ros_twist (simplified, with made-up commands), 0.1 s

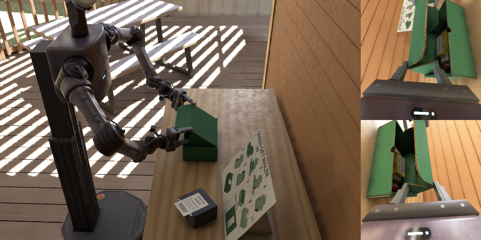R 499 -56 947, 75 63 -20, 26 -1 97, 64. L 505 172 946, 73 -65 -19, -25 0 -97, 64. Base. Camera 578 -1402 1950, -7 82 -56, 100 7 -2

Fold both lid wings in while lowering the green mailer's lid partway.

right_twist: {linear: {x: -0.116, y: -0.130, z: 0.069}, angular: {x: 0.00, y: 0.13, z: 0.00}}
right_gripper: {position: 0.061}
left_twist: {linear: {x: 0.000, y: 0.000, z: 0.000}, angular: {x: 0.00, y: 0.00, z: 0.00}}
left_gripper: {position: 0.064}
cmd_vel: {linear: {x: 0.000, y: 0.000}, angular: {z: 0.00}}
